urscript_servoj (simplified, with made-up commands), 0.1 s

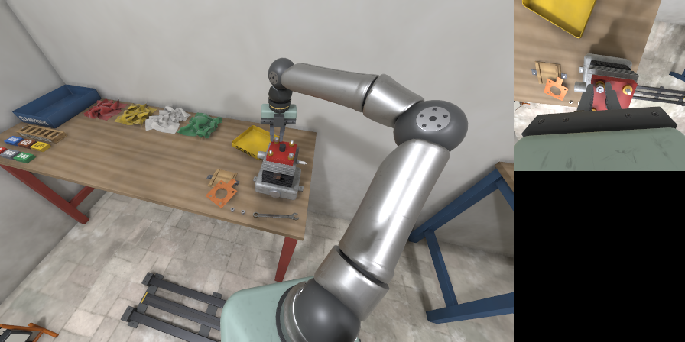R joints 53 50 84 93 -50 84 -133, 558 -29 221, 0 0 -100, -21 -98 0, 21. Torso joints 470. Head -10 48. Camera 10 137 680, 65 -11 -75, -17 -99 0
servoj([0.9258, 0.8735, 1.4634, 1.6199, -0.8781, 1.4586, -2.3210])
rq_move(205)
set_torso([0.470])
set_head([-0.1706, 0.8439])

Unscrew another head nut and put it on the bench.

servoj([0.9148, 0.8113, 1.3930, 1.6206, -0.8115, 1.4100, -2.0193])
set_head([-0.1730, 0.8437])
